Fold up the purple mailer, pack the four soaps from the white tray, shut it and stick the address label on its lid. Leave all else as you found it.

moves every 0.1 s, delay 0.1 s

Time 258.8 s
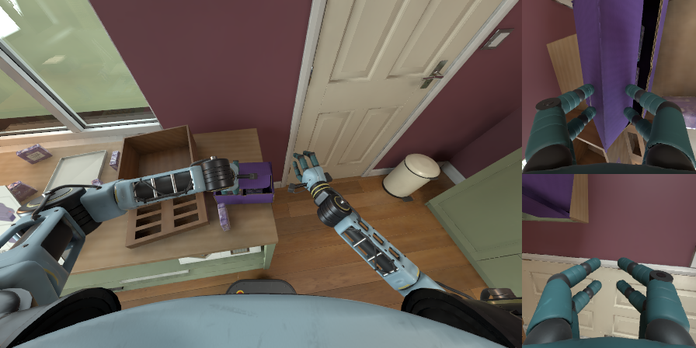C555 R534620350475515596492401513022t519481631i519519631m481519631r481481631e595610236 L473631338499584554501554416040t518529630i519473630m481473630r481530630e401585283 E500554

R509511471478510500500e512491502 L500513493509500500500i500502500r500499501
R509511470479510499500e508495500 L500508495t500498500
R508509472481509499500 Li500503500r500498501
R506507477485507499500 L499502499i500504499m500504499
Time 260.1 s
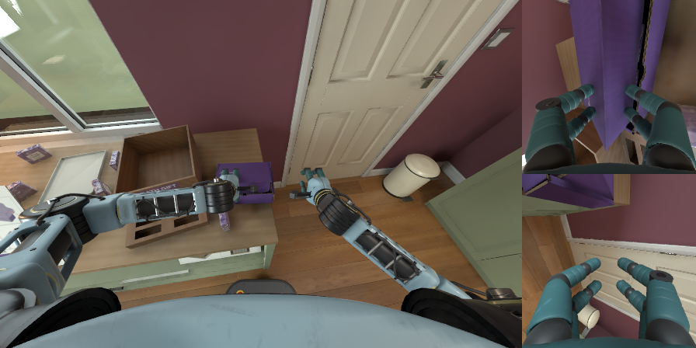C555 R540628334494554584500416554022t519481631i519519631m481519631r481481631e599606236 L473636335499576565501565424040t518529630i519472630m481473630r481530630e400587280 E500554

L501500495488500499500t500513501i500487501m500486501r500513501
L502499494483500499500t500505501i500492501m500492501r500510501
L503498492479500499500t500500501r500502500
R500499499 L504498490476500500500t500497500i500503500m500503500r500498500
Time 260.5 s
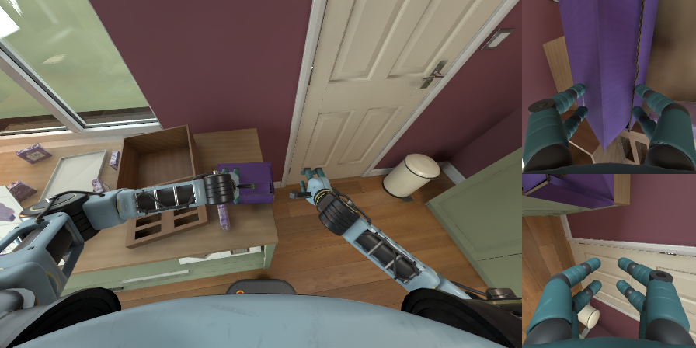C555 R540628334494554584500416554022t519481631i519519631m481519631r481481631e599606236 L474637333500584554501554416066t518542631i519460631m481460631r481544631e401586281 E500554

L504500490475500500500t500495500r500496500
L504502491475500500500t500495500i500501500m500501500r500495500
L503506493475500499500t500496500i500501500m500501500r500495500e513496512
L502509495475500499500i500501500m500501500r500495500
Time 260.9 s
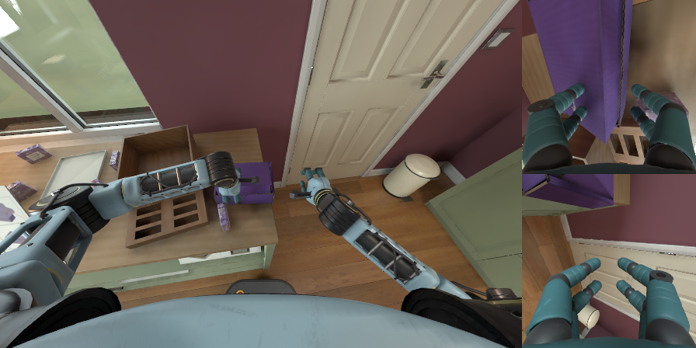C555 R540628334494554584500416554022t519481631i519519631m481519631r481481631e599606236 L475637330499596529501529404062t518537631i519459631m481459631r481540631e404585285 E500554

L501512497475501499500t500498500i500504500m500504500r500497500
L501512499477501499500t500493499i500512499m500512499r500491499
L501510500481500499500t500492499i500514499m500514499r500490499
L500509500485500500500t500502500i500504500m500503500r500500499
